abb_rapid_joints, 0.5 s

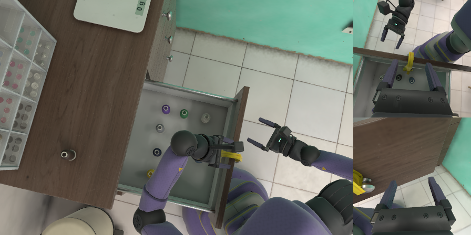R joints -31 53 -16 112 -123 -13 -25, 279 -193 80, 82 41 -39, 45 -89 0, 68. L joints 57 20 -52 105 -85 94 -58, 277 -44 236, -47 -53 -71, -75 66 0, 58. Torso joints 233. Camera 333 92 1098, 12 -8 -99, -53 -85 0
T_ROB_R: MoveAbsJ [-30.9,52.7,-16.4,111.6,-123.2,-13.0,-25.1], vmax, fine, tool0;
T_ROB_R: g_MoveTo 68.0;
T_ROB_L: MoveAbsJ [57.2,20.0,-51.7,104.8,-85.5,94.3,-57.9], vmax, fine, tool0;
T_ROB_L: g_MoveTo 58.1;
Set_torso [232.7];

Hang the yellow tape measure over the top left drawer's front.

T_ROB_R: MoveAbsJ [-31.0,52.8,-16.4,111.6,-123.1,-13.0,-25.0], vmax, fine, tool0;
T_ROB_L: MoveAbsJ [59.2,28.3,-41.4,112.1,-81.7,94.2,-44.2], vmax, fine, tool0;
T_ROB_L: g_MoveTo 68.0;
